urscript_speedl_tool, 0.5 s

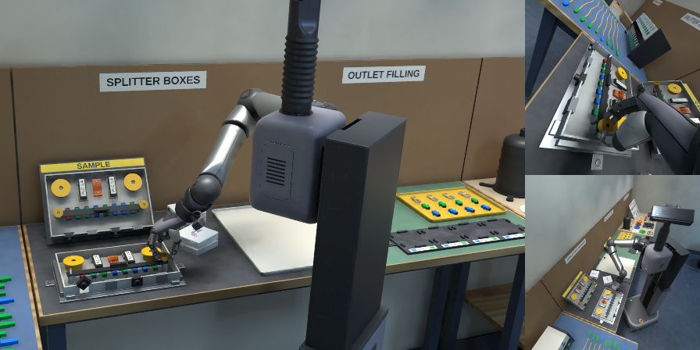R -190 802 1522, 1 100 0, -100 1 10, 18, tips 12 23 104, 21 53 105, 5 54 105, -9 37 46. Base. Camera 857, 2 36 93, 100 -6 0

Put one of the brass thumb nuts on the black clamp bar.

speedl(in_tool([0.002, 0.000, 0.002, 0.01, 0.01, 2.16]), a=5)
rq_move(247)
set_thumb([0.003, 0.001, 0.000])
set_index([0.000, 0.000, 0.000])
set_middle([0.000, -0.002, -0.001])
set_ring([0.000, 0.000, 0.000])
set_base([0.000, 0.000, 0.000])
